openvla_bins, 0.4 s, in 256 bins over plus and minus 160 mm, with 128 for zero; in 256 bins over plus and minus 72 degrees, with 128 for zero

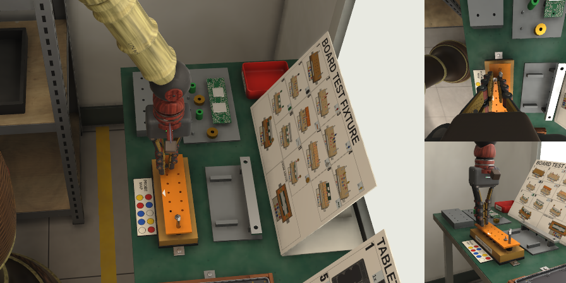R -103 46 1592, -8 60 80, 99 -6 14, 9. Camera 1386, 7 -60 -80

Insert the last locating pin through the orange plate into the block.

128 128 131 128 128 128 0
